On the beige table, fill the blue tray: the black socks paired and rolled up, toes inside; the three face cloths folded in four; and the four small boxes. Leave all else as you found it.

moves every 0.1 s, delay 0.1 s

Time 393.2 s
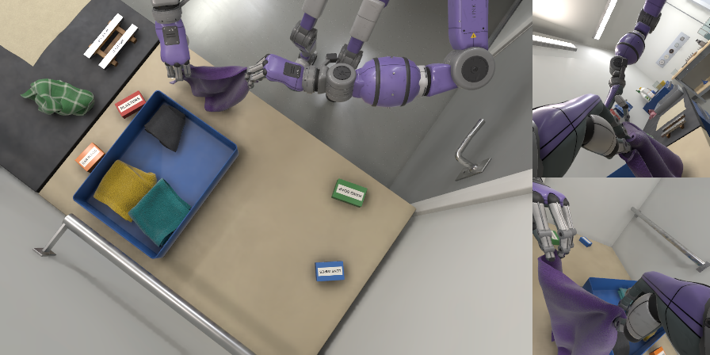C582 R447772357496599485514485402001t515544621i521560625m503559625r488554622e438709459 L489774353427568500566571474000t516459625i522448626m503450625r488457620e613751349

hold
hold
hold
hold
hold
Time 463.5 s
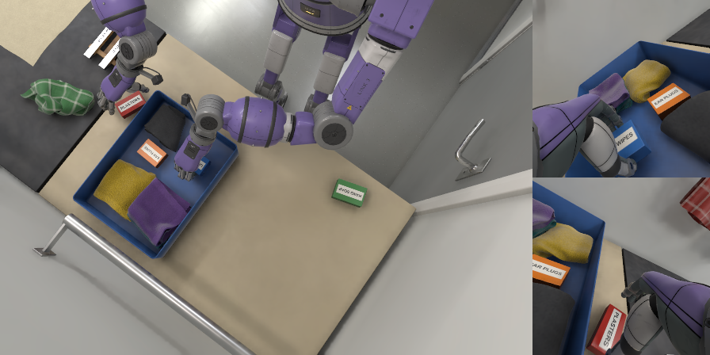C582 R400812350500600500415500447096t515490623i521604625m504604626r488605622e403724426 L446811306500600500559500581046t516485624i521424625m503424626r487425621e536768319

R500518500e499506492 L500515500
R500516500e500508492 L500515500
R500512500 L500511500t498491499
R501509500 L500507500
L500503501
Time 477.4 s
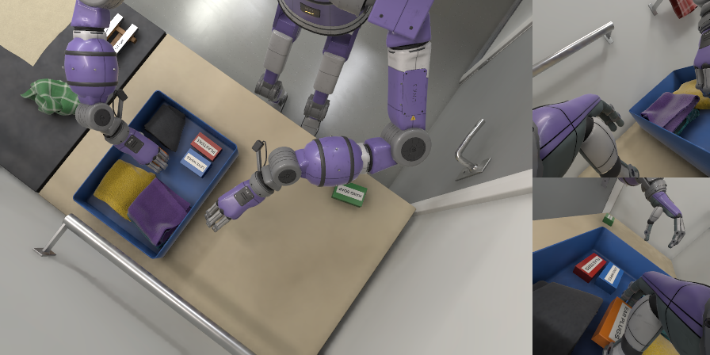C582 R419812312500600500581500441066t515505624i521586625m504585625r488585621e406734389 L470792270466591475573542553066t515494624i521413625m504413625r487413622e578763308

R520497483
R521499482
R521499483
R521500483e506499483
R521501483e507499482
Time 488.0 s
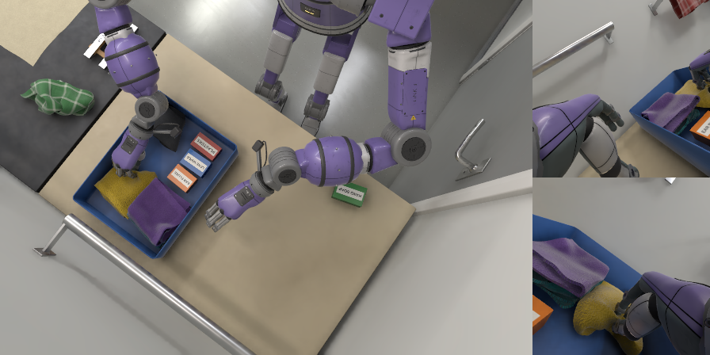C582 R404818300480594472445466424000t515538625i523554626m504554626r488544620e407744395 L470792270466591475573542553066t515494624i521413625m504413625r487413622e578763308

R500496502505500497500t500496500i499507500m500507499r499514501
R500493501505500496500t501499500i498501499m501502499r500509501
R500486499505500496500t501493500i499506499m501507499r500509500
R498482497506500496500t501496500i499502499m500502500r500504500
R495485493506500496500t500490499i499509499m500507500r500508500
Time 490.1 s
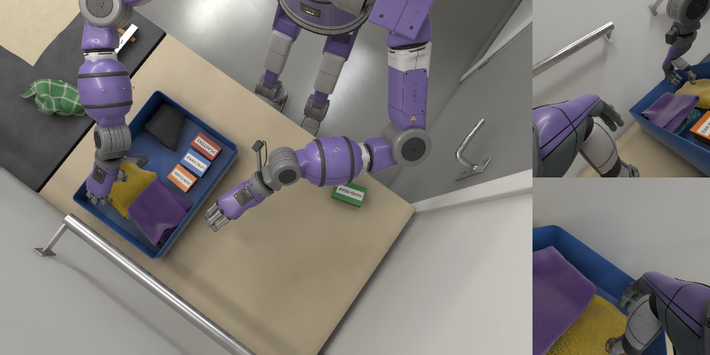C582 R395810286499600499441498419052t515513624i521581625m504580625r487580621e410734377 L470792270466591475573542553066t515494624i521413625m504413625r487413622e578763308

R503514500
R503515500
R502514500
R501512500
R502508500
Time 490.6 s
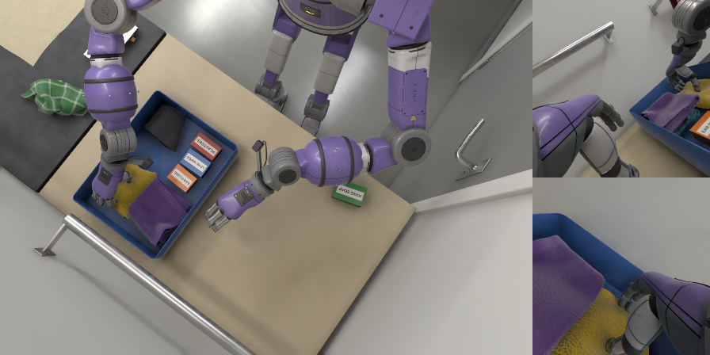C582 R396817287499600499441498419052t515513624i521581625m504580625r487580621e412738376 L470792270466591475573542553066t515494624i521413625m504413625r487413622e578763308

R501504500
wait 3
Rt500502500i500497500m500497500r500498500
Rt500506500m500499500r500495500
Rt501514499i500493500m500497500r500495500
Rt502522497i500489499m500495499r500495500
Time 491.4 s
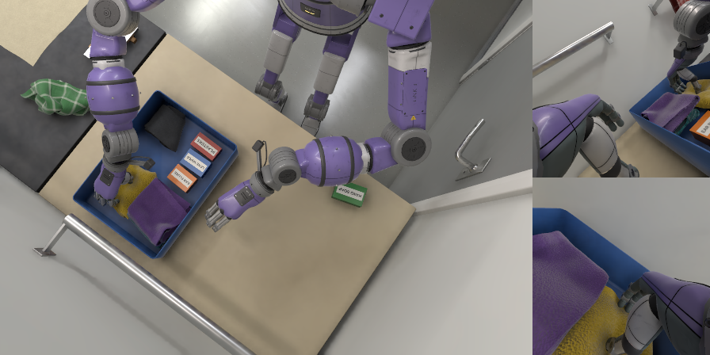C582 R396819286499600499441498419050t515514624i521579625m504579625r487580621e413739375 L470792270466591475573542553066t515494624i521413625m504413625r487413622e578763308

Rt502524495i500487498m500493499r500496500
Rt502521495i500487498m500491499r500494500
Rt501511497m500492499r500493500
Rt500503500i500495500r500493500
Rm500496500r500493500
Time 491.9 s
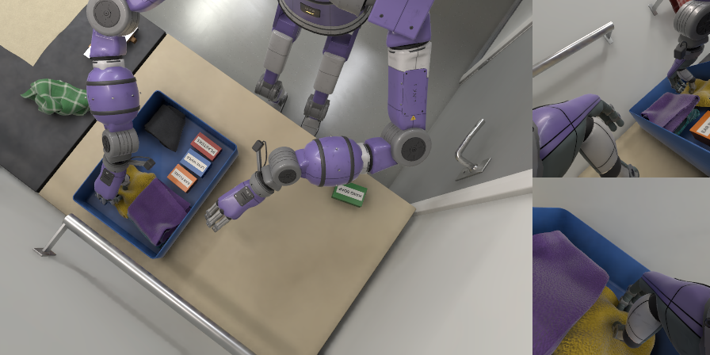C582 R396819286499600498441498419017t516537621i521567624m504570624r487571622e413739375 L470792270466591475573542553066t515494624i521413625m504413625r487413622e578763308

Rt500501500
Rt500503500i500495499m500496500r500495500
R500502501499500501500t501509497i499492498m500495499
Rt501513496i499490497m500494498r500496500
Rt502521492i499485496m500492498
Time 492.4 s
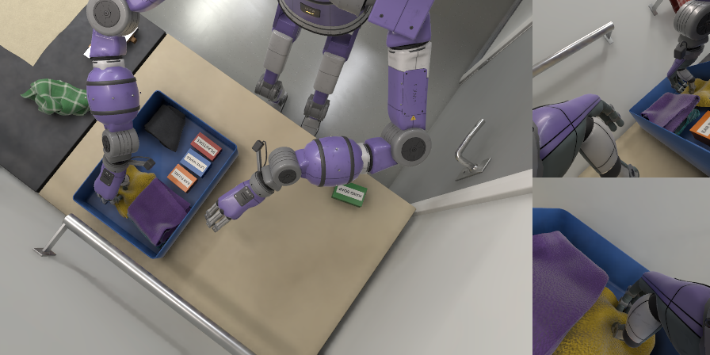C582 R396819286498600498441497419015t516536622i521565625m504567625r487565622e413739376 L470792270466591475573542553066t515494624i521413625m504413625r487413622e578763308

Rt502521491i500485495m500492497
R500501501500500500500t502521491i500485495m500492498r501496499
Rt502521491i500485495m501492498
R500502500499500501500r500496499
R501502500t502522490i499484495m500491497r500496499
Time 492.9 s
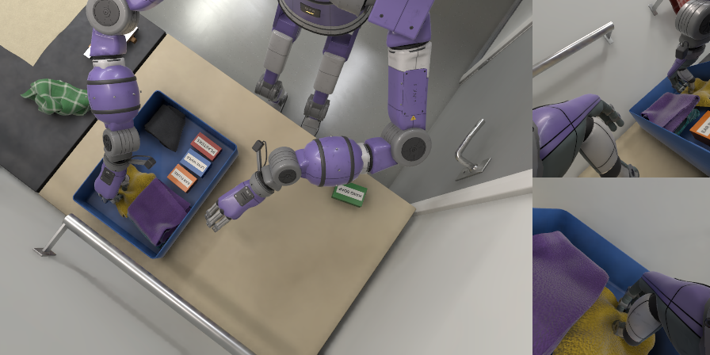C582 R396819286498600497441496419010t516539622i521563624m504564625r488563622e412739376 L470792270466591475573542553066t515494624i521413625m504413625r487413622e578763308

Rm500491497
R500502500499500500500t502523490i499484494r500496500
R500502501i499483494
Rm500491497
Rt502524489r500497499
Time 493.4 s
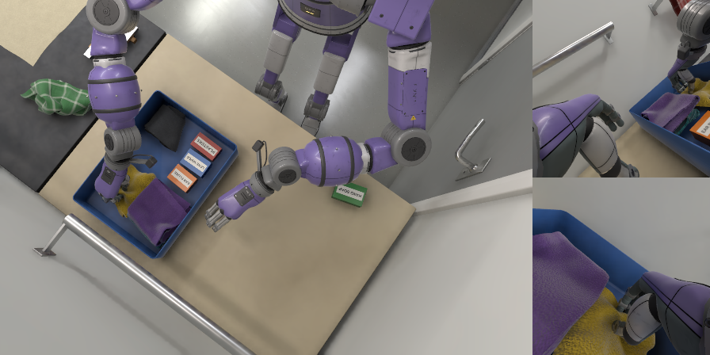C582 R396819286497600495442494419009t517539622i521562625m504563625r487560622e412740377 L470792270466591475573542553066t515494624i521413625m504413625r487413622e578763308

R500502500
Ri499482494m501490496
Rr501497499
hold
R499499502
R498496503t502525489i500482493r500497499
R498492504e496492503
R498489505
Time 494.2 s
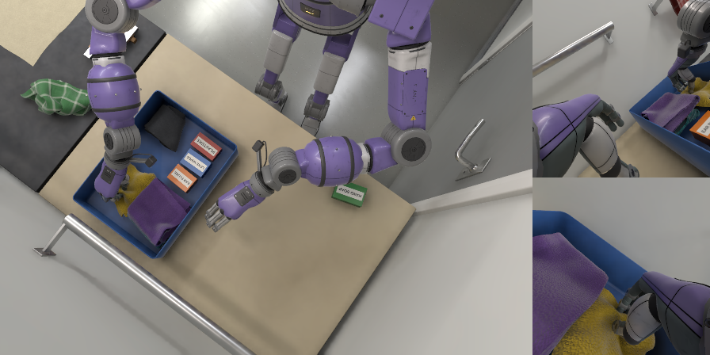C582 R396818287497600495442494419008t516539622i521562625m504562625r488559622e412739378 L470792270466591475573542553066t515494624i521413625m504413625r487413622e578763308

R498488505501500500500m500490496r500497500
R499488505t502525488
R500488504501500499500
R500487504
R501488504
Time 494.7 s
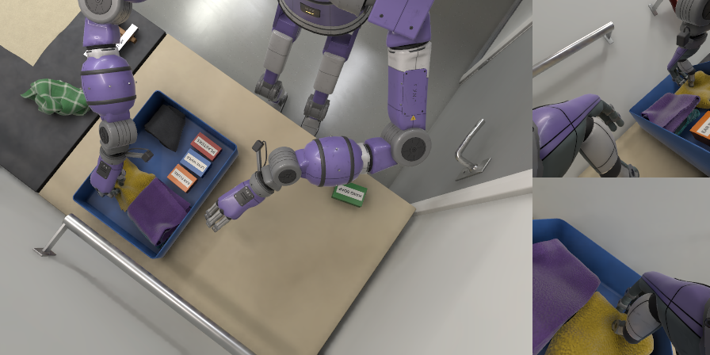C582 R396813289497600496442495419008t517539623i522561625m504562625r487557622e409735381 L470792270466591475573542553066t515494624i521413625m504413625r487413622e578763308

R501488504501500499500
R501488504
R501488503501500499500i499482493
R502488503t502526488
R502487502501500499500
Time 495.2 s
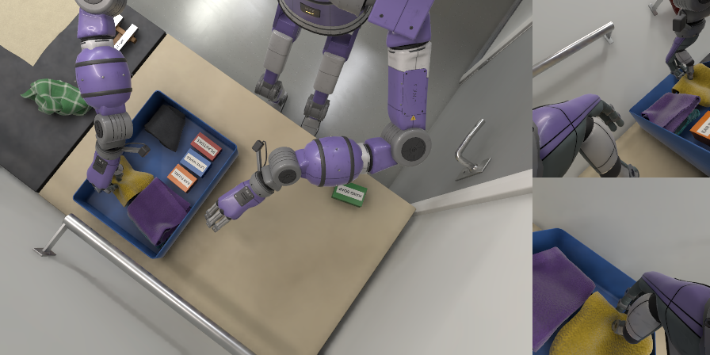C582 R396805292499600498442497419008t517539623i522561625m504562625r487556622e407731384 L470792270466591475573542553066t515494624i521413625m504413625r487413622e578763308

R502487502502500500500i498482493m501490496
R502488502
R501491502501500499500
R500494501r500498499
R500497501m500490496
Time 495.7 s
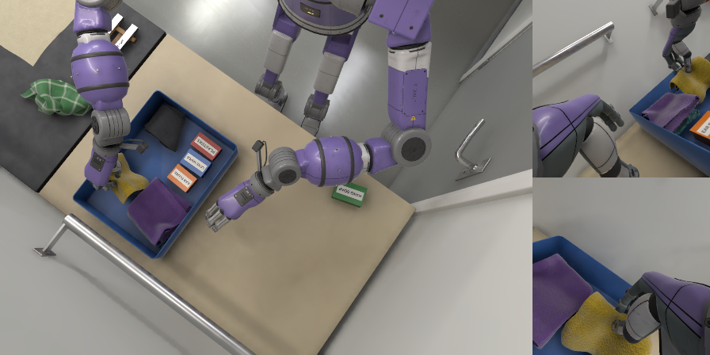C582 R397799293500600500442500419007t517539623i522561625m504561625r487556622e406729385 L470792270466591475573542553066t515494624i521413625m504413625r487413622e578763308

hold
hold
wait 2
R501495500
R503488501e499492500
R504482501
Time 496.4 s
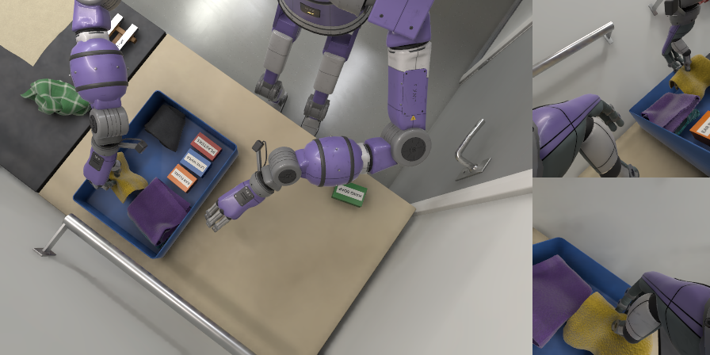C582 R397798293500600500442500419007t517539623i522561625m504561625r487555622e406728386 L470792270466591475573542553066t515494624i521413625m504413625r487413622e578763308

R505479501
R506478502
R506477502
R505478502
R505478502
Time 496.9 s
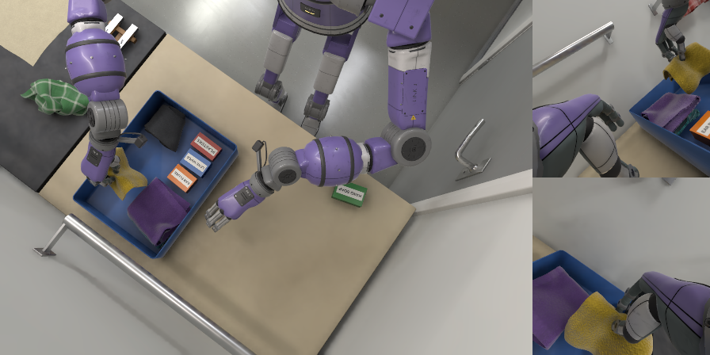C582 R400787294500600500442500419007t517539623i522561625m504561625r487555622e405723388 L470792270466591475573542553066t515494624i521413625m504413625r487413622e578763308

R505478502
R505478502
R505478502
R504478502e499488503
R504477502
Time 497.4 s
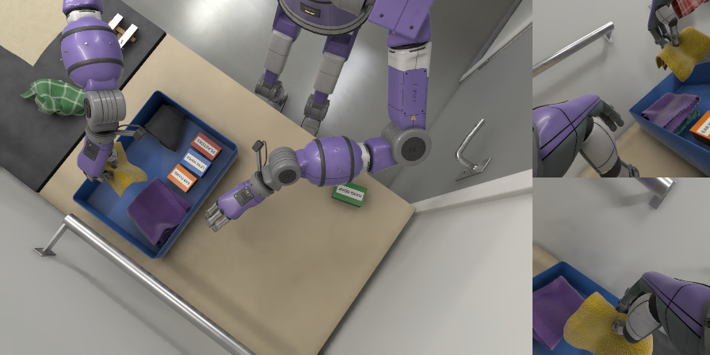C582 R403775295500600500442500419007t517539623i522561625m504561625r487555622e404719390 L470792270466591475573542553066t515494624i521413625m504413625r487413622e578763308

R504478502
R504476502
R503478502
R502478502
R502478502
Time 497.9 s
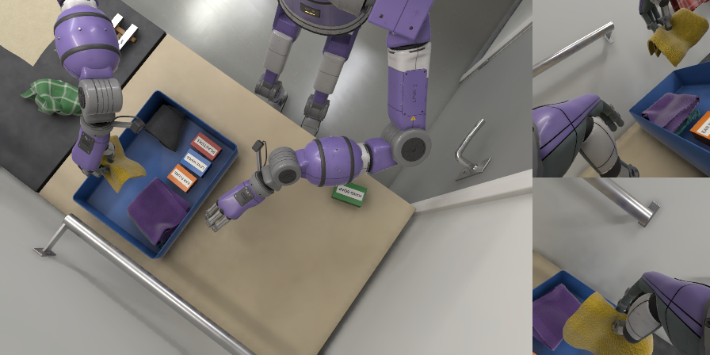C582 R405763296500600500442500419007t517539623i522561625m504561625r487555622e404714391 L470792270466591475573542553066t515494624i521413625m504413625r487413622e578763307

R503477502
R503478502
R502483502
R501489501
R500495500
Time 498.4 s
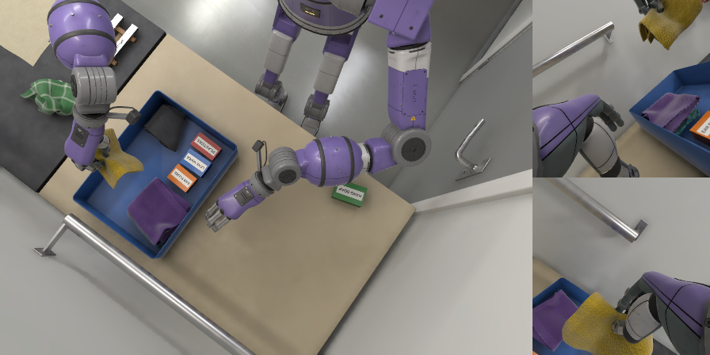C582 R406751298500600500442500419007t517539623i522561625m504561625r487555622e404710392 L470792270466591475573542553066t515494624i521413625m504413625r487413622e578763308

hold
hold
hold
hold
hold
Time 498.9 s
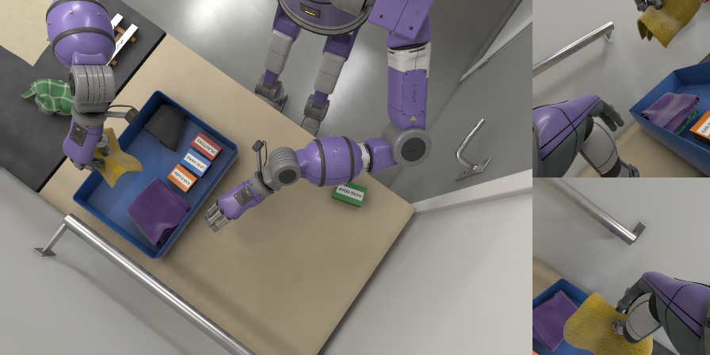C582 R406750298500600500442500419007t517539623i522561625m504561625r487555622e404710391 L470792270466591475573542553066t515494624i521413625m504413625r487413622e578763308

hold
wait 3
L497495497498502503500
L494489494496505507500
L492484491495506510500
L491481489494507512500
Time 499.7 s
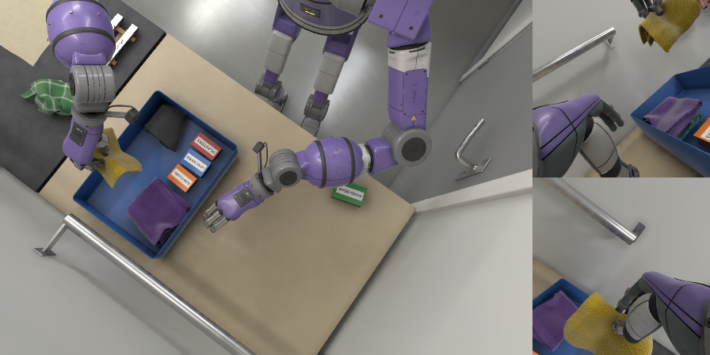C582 R406750298500600500442500419007t517539623i522561625m504561625r487555622e404710391 L468790269461588474573547549066t515494624i521413625m504413625r487413622e579763307

L490480488493508513500
L490480488493508513500
L489480487493508513500
L490481488493508512500
L492485491495506509500
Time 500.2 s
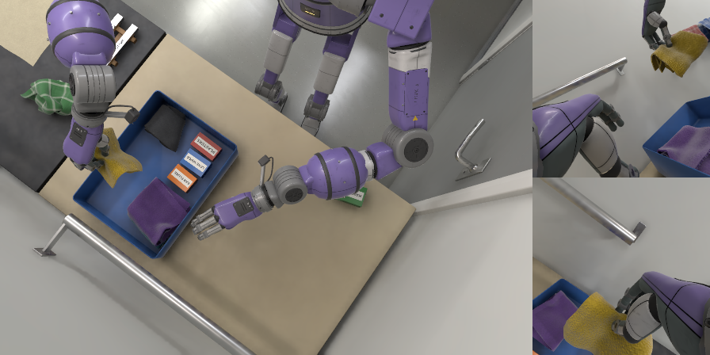C582 R406750298500600500442500419007t517539623i522561625m504561625r487555622e404710391 L463780263440575471566566534066t515494624i521413625m504413625r487413622e579761306

L495490494497504507500
hold
L499499500
hold
L500500500
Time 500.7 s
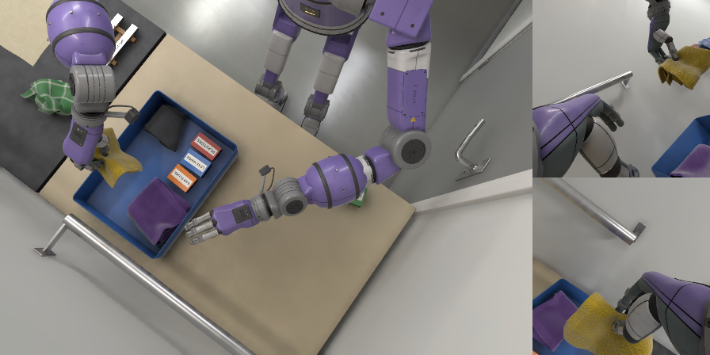C582 R406750298500600500442500419007t517539623i522561625m504561625r487555622e404710391 L459774259429564472560576524066t515494624i521413625m504413625r487413622e577759305

hold
R500502500498499501500
R500506501495497502500
R500510502493495503500
R500512502491494503500e496506518
